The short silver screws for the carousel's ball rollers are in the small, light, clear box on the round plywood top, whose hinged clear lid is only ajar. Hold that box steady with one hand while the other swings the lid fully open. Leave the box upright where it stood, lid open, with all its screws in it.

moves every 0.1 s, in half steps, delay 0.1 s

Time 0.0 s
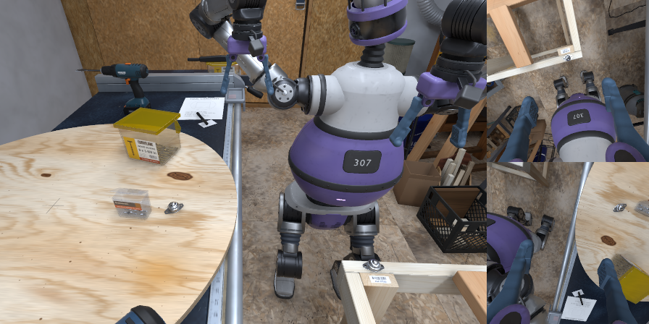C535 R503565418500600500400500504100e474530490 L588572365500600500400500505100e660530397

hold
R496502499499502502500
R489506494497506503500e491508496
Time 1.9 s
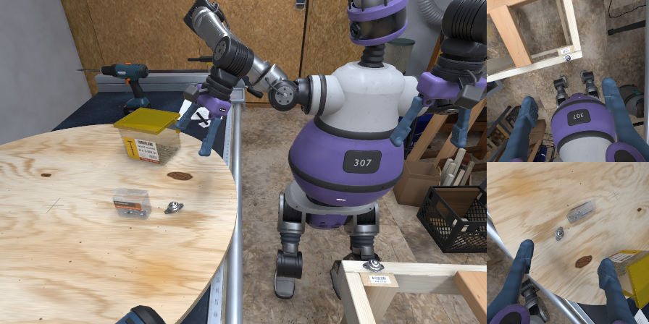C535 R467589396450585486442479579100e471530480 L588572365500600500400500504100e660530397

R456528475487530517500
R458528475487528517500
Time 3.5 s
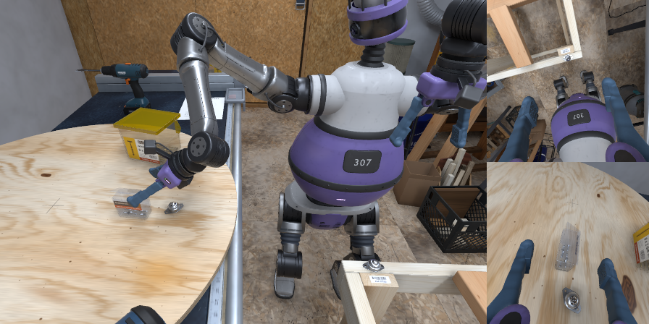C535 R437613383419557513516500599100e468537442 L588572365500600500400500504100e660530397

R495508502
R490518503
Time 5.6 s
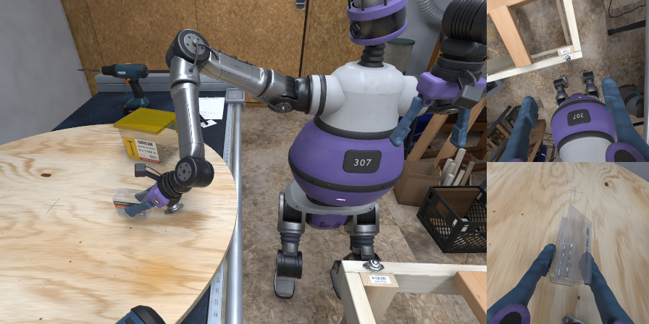C535 R427630386419558513516500599038e464546439 L588572365500600500400500504100e660530397

R500482500
R500466500
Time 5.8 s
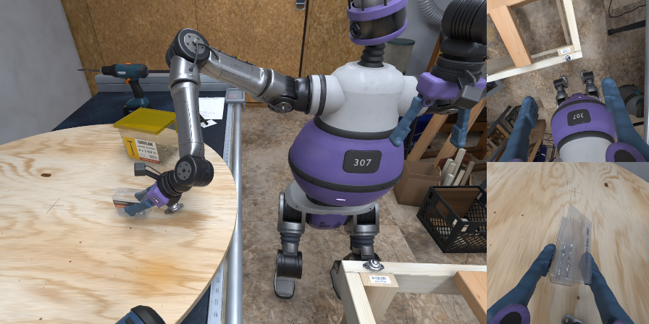C535 R427629386419558513516500599038e464546439 L588572365500600500400500504100e660530397

R500456500
R500462500
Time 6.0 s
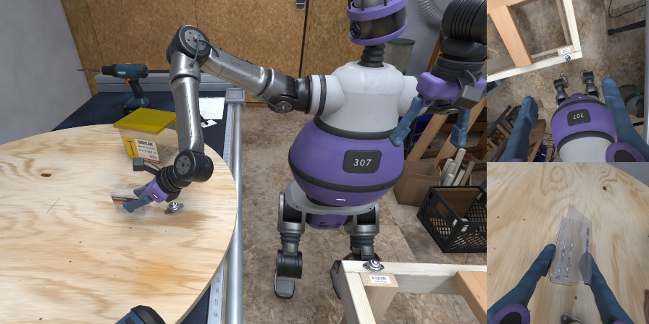C535 R427625386419558513516501599038e464544441 L588572365500600500400500504100e660530397

R500476500
R500490500
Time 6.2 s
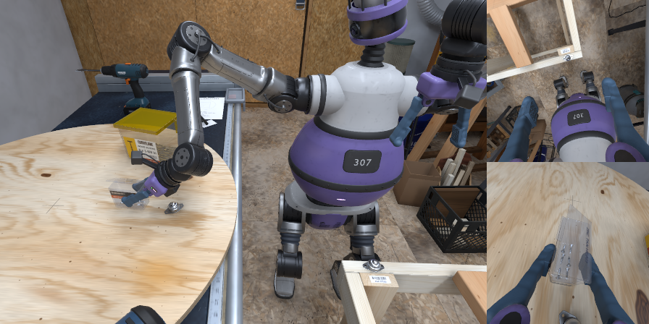C535 R427621386419558513516501599038e465542443 L588572365500600500400500504100e660530397

R500496500
hold
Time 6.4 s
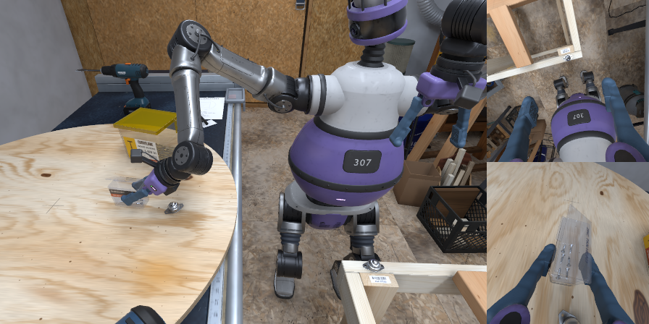C535 R427620386419558513516500599038e465541443 L588572365500600500400500504100e660530397

hold
R510500497500494500500 L496504499499502502500
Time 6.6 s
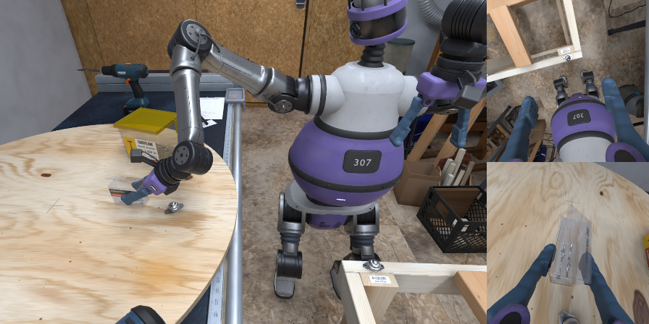C535 R427620386419558513516500599038e465541443 L588572365500600500400500504100e660530397

R523500491500488500500 L491508496498504506500
R540500485500480500500 L485514494496506509500
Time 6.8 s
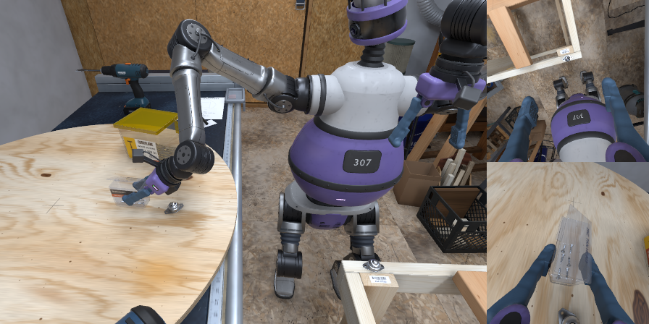C535 R429620386419558510513500599038e465541444 L587572364499600500400499506100e660530397

R555498480500472500500 L479520492493508512500
R564498477500466500500 L475524493492510516500
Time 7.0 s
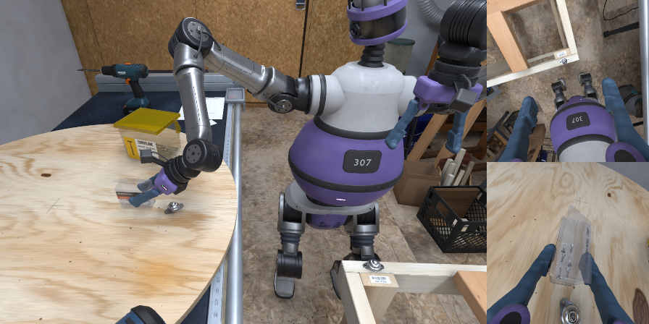C535 R434620384418558503504500600038e466540444 L585574364495600498400495508100e661531396

R567498476500464500500 L473526492494512517500
R567500476500464500500 L474526490494512517500
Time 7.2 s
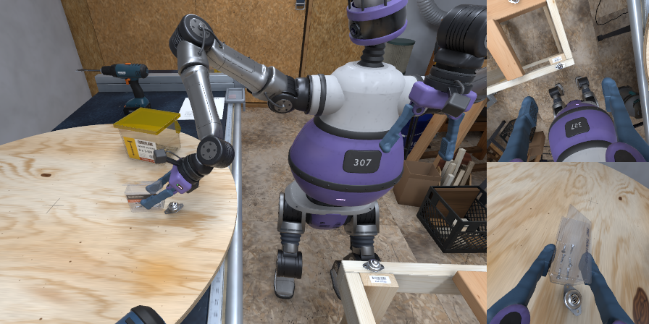C535 R441620381419557492491500600038e467538445 L582577363489599495401489513100e662533395

R567500476500466500500 L472526489492510516500
R569500475500466500500 L471524491492510516500
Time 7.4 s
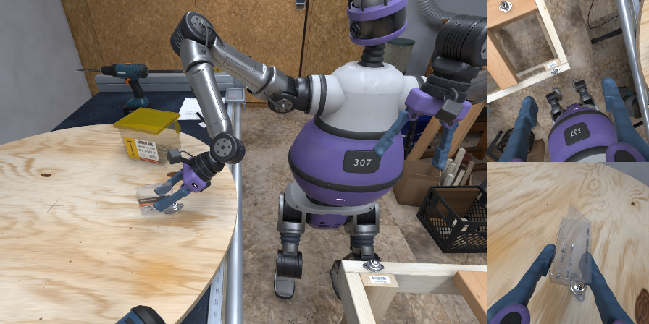C535 R449620379420557481477500597038e467537445 L579580362482598493403484517100e663535394

R569500477500464500500 L473524492494510517500
R567498476500464500500 L474524490494510517500
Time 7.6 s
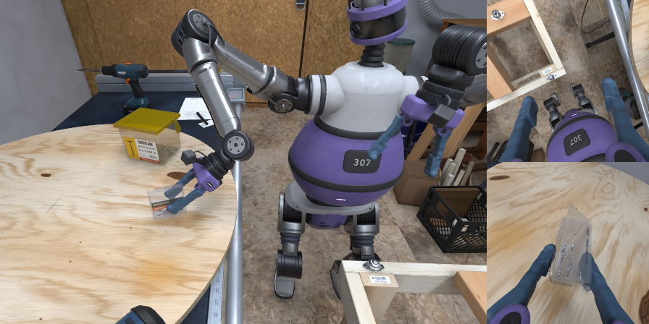C535 R457620376423557471464500593038e468536444 L576583361476597491405478522100e664537392

R567498476500464500500 L474526490492512516500
R569500477501464498500 L474526490492512516500
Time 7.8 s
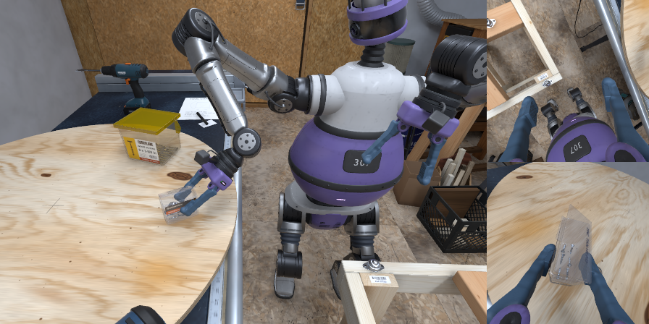C535 R464619373428557460452500588038e469535444 L573585360470595490407473526100e665539391

R571500478501464498500 L473526492494510517500
R569500477500464500500 L473524492493510519500e510518491
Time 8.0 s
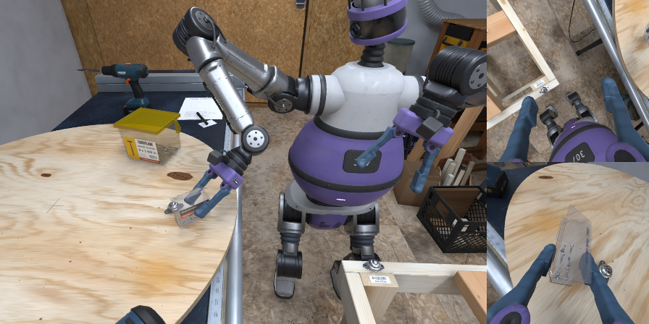C535 R472620371434557451440500580038e470534444 L570588358464592488410469531100e667542389

R569498475500464500500 L473524492492512516475
R571498478500464500500 L473524492492512516500
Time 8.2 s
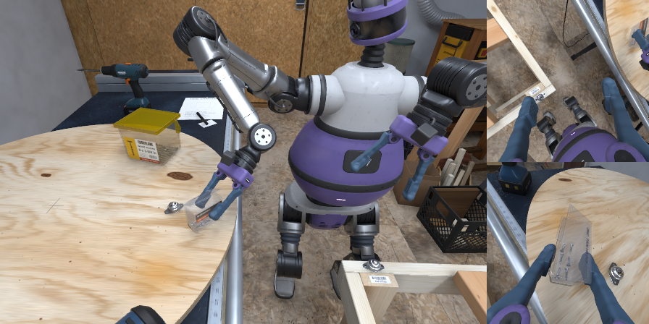C535 R480620368442557442430500571038e471534443 L567591358457589487414464536100e668544388

R571500478500464500500e491512495 L473524492494510517460
R571500478500464500500 L474522490494510517460
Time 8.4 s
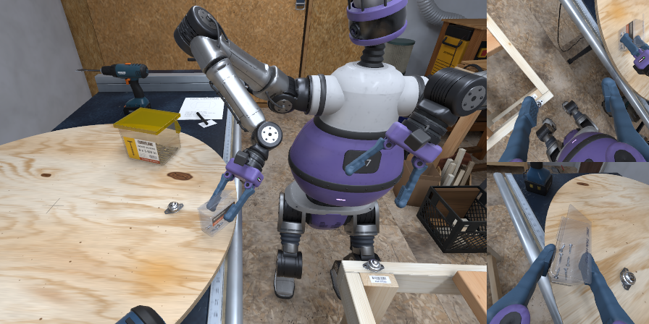C535 R490619365452557433419499558038e471535441 L563594356450585487419459542083e668548386

R569500477499464497500 L473524492492510516460
R571498478498464499500e495510492 L472524494492510516465
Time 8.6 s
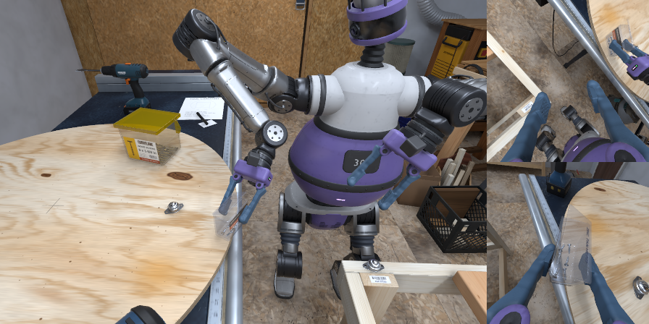C535 R495619363459557429413500549038e471535441 L561596356445583487422456545054e668550385

R570498480500464500500e486524492 L472524494492510516460
R570500480500464500500e488520491 L472524494494512517476
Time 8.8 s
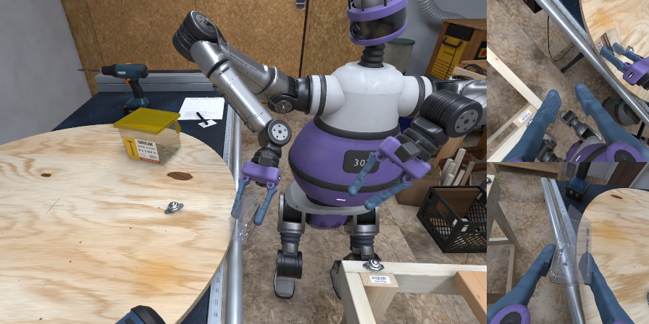C535 R505619360472557423406500534038e470538439 L557600355439578487428452550009e668555383

R570500480501464498500 L473524492494512517500
R572498478500464500500e499506485 L473522492492510516500
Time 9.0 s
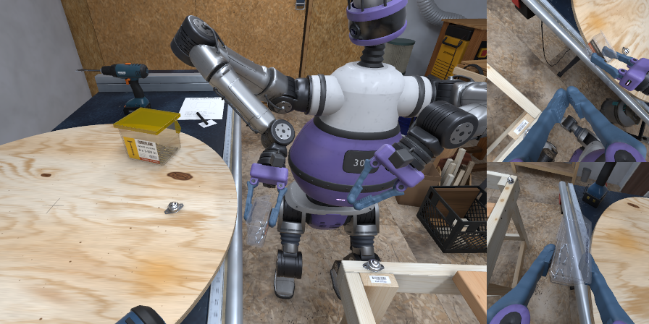C535 R511619359480557420403500524038e469538438 L555602354435575488433450554000e669557382

R572498478500464500500e491520484 L472522494492510516500
R567500481501464498500e493518485 L472522496494510517500
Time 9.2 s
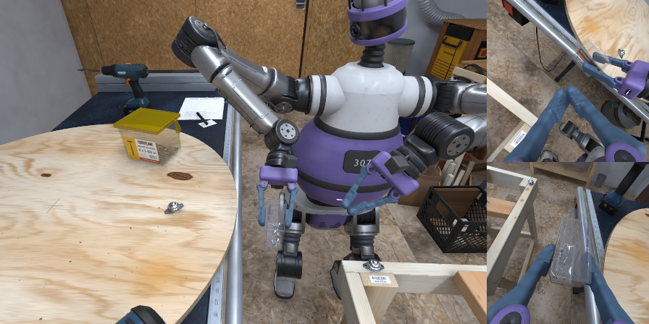C535 R519619356491557419401499511038e470539436 L552604353430570488438448558000e668561381

R560500482499468497500e495518485 L474518496494510515500
R547498488498476499500e494518489 L482512497494508511500
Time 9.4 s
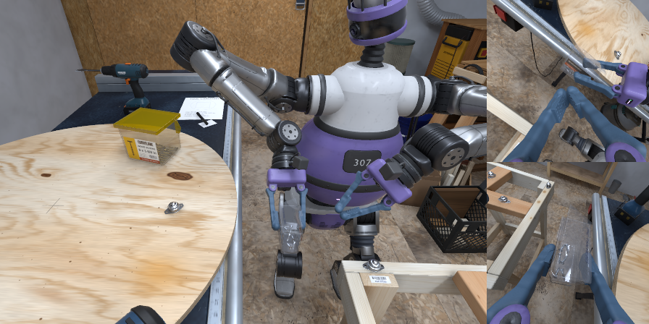C535 R527619354502558418400500497038e469541434 L549607353425565489443445562000e668566380

R529498492500484500500e494516493 L487508499495504507500
R514498497 L494504500
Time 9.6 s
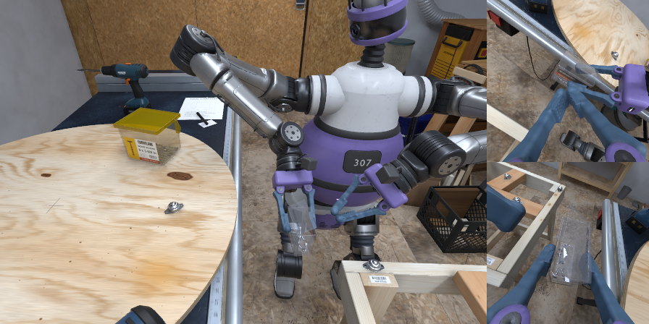C535 R531619353509557418401500489038e469543432 L547608352423563490447445564000e667569379

L497502501499500502500
L500500500
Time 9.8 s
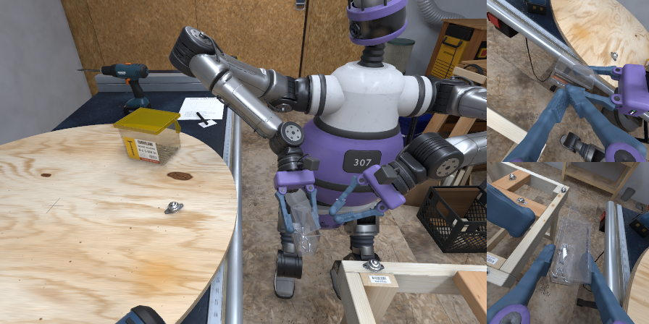C535 R532619353510557419401500488038e469543432 L546608353422562490448445565000e667570379

hold
hold
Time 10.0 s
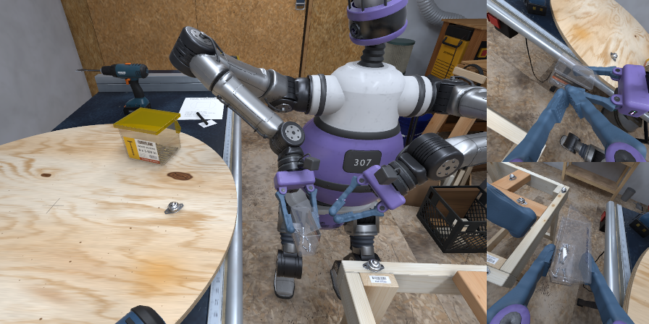C535 R532619353510557419401500488038e469544432 L546608353422561490448444565000e667570379

L496500499
L492502499
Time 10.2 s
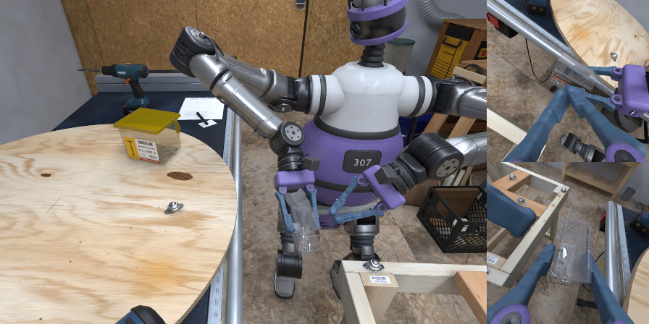C535 R532619353510557419401500488038e469544432 L546608352422561490448444565000e667570379

L483504500
L477506500
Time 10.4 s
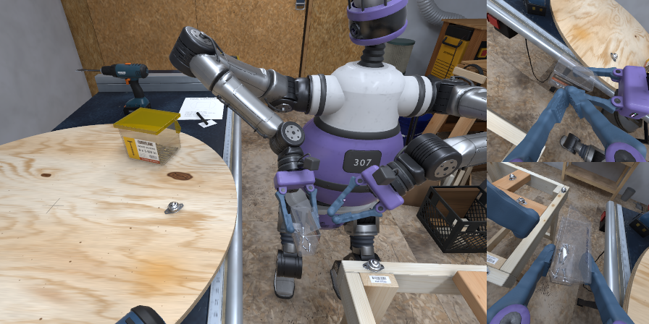C535 R532619353510557419401500488038e469544432 L545608352422561490448444565000e666570379

L475506499
L475502497
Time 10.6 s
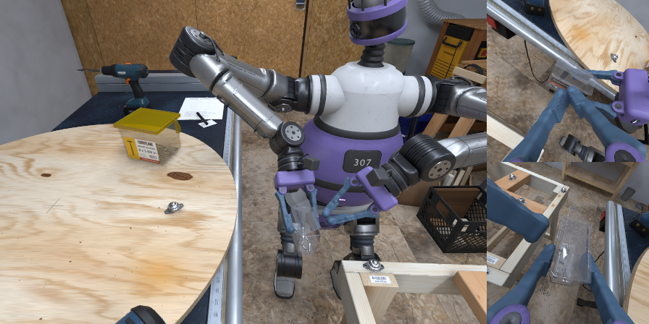C535 R532619353510557419401500488038e469543432 L542609352422562490448444565000e663571378

L479492498
L481484499
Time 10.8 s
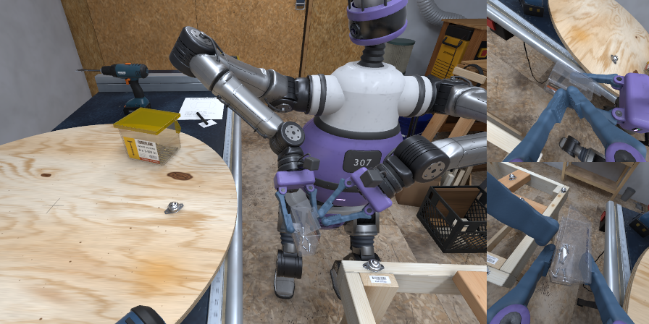C535 R532619353510557419401500488038e469543432 L539609352422562490448444565000e661571378

L482482497
L480482497
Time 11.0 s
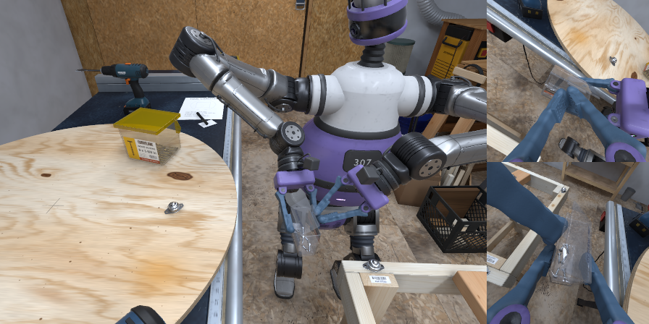C535 R532619353510557419401500488038e469543432 L537607352422562490448444565000e659571378

L475480497
L473478498
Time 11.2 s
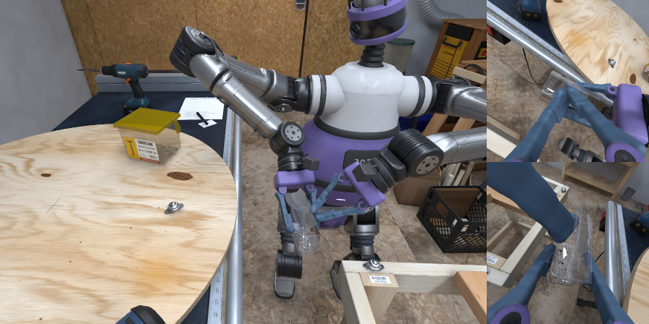C535 R532619353510557419401500488038e469543432 L535605351422562490448444565000e656570379

L471480498500500500500
L467482496
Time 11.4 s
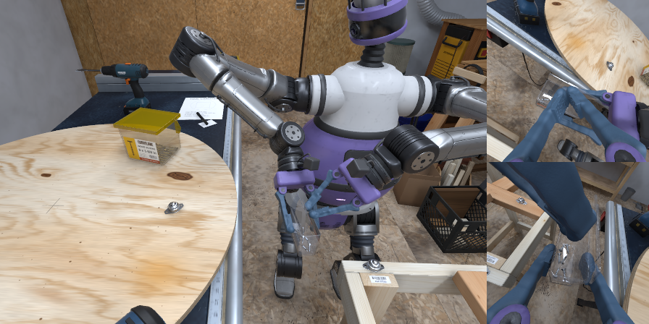C535 R532619353510557419401500488038e469543432 L532603351422562490448444565000e653570379

L465488495
L465496495
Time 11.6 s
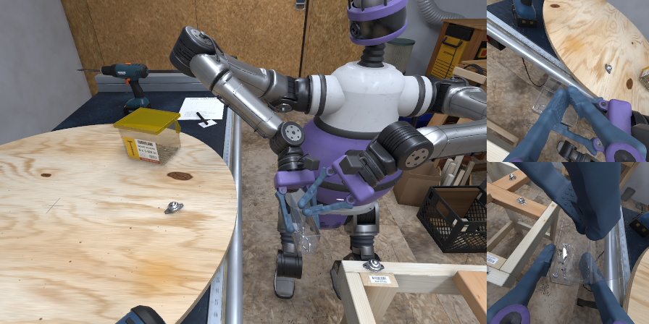C535 R532619353510557419401500488038e469543432 L528601351422562490448444565000e649569380

L465504495
L470506495
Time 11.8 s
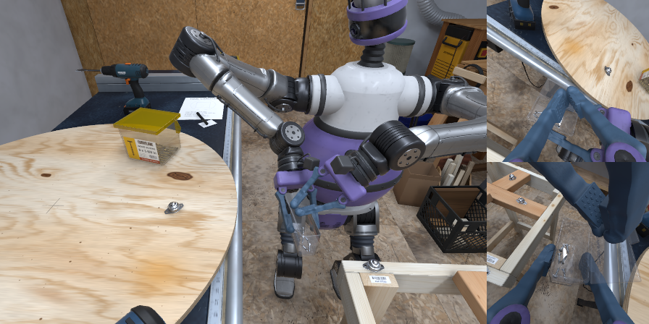C535 R532619353510557419401500488038e469543432 L524601350422562490448444565000e645570380

L475510497
L482510497
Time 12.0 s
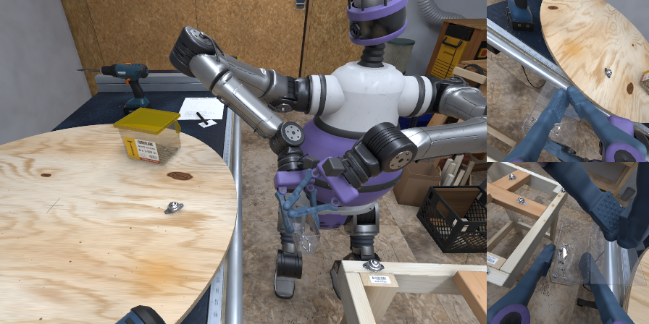C535 R532619353510557419401500488038e469543432 L521602350422562490448444565000e641571381

L490508498
L494504500
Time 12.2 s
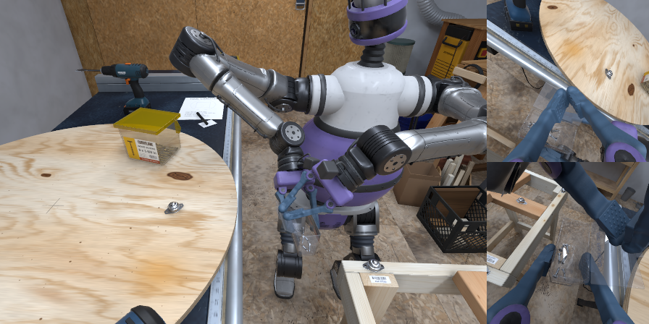C535 R532619353510557419401500488038e469543432 L519603349422562490448444565000e638572382

hold
hold
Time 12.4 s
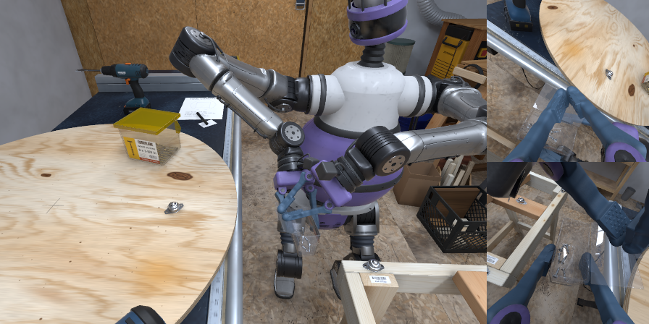C535 R532619353510558419401500488038e469544432 L519603349422562490448444565000e638572382

hold
R491500501499504502500 L508494501
R477500504499510502500 L520484503
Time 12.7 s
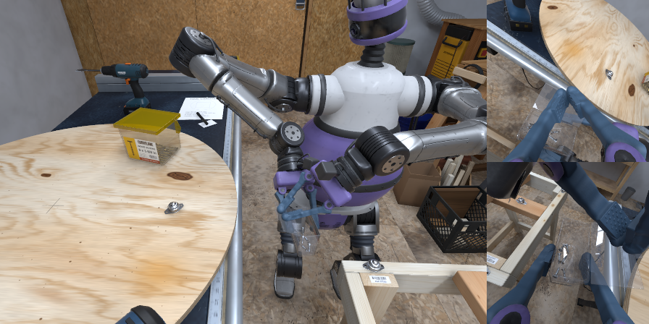C535 R532619353510557419401501488038e469544432 L519603349422562490448444565000e638572382

R457500511500520500500 L540470502
R442500518500530500500 L556462504
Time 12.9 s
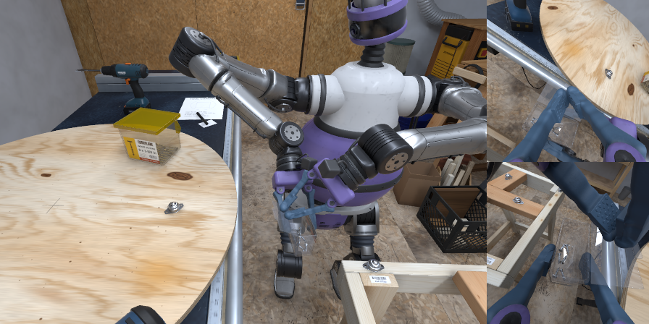C535 R530619353507557418400500491038e468544433 L521602350422562490448444565000e640571381

R435500520500534500500 L566460506e569468494
R430502520500536500500 L571464506e572470497
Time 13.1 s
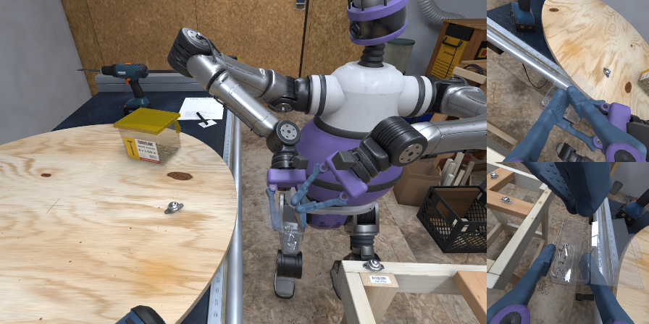C535 R524619355498557418400500502038e466545436 L527597350422561490448444565000e647568380

R428500520500536500500 L574470502
R428502520500536500500 L577476501500502500540
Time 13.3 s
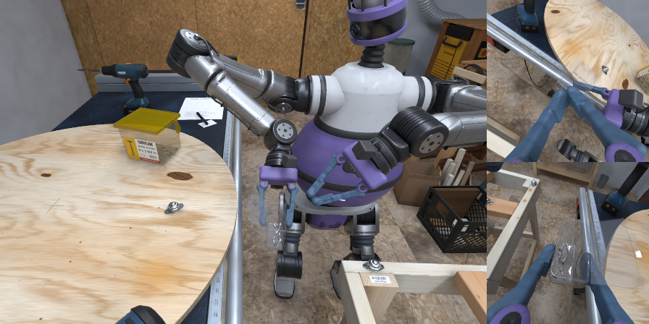C535 R516619357488557419401501515038e464546439 L535593351422561489448444565000e655565380

R428502520499536502500 L577482499500502500540
R428500522501536503500 L571486499503500499540
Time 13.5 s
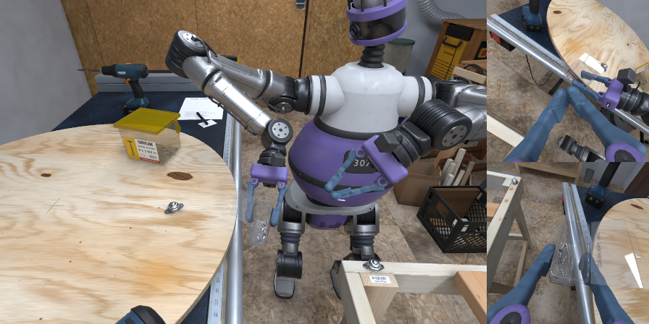C535 R508619360477557421404501528038e463547441 L543590351422561489448445565000e663563380

R429500522502536501500 L554490499503500499540
R429500522500536500500 L532494499501500498540
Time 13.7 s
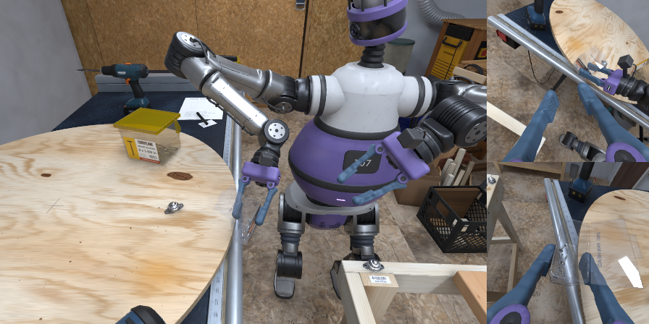C535 R498619363464557426410500544038e461549445 L553588351422561490448444564045e673563381

R428502522500538500500 L515498499500500500540
R428502522499538502500 L504500501500502500520
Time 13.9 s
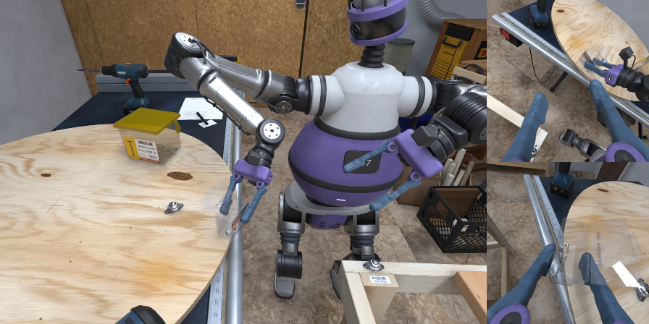C535 R492619364457557430415500553038e460549446 L555588351422561490448444564080e674563381

R430500520499536502500e489514513
R431500523500536500500
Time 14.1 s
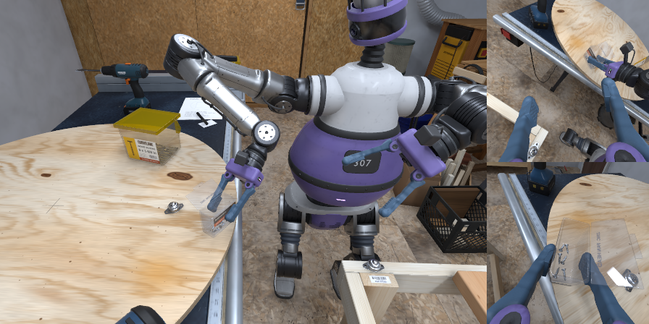C535 R484619367447557437423500564038e459550447 L556588351422561490448444565100e675564381

R431502523500536500500
R431500523500536500500
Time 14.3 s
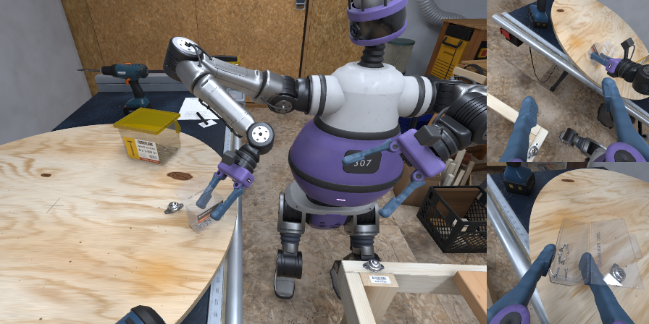C535 R477620369440557445433501574038e458552449 L556588351422561490448444565100e675564381

R431500523502536501500
R431500523502534501500
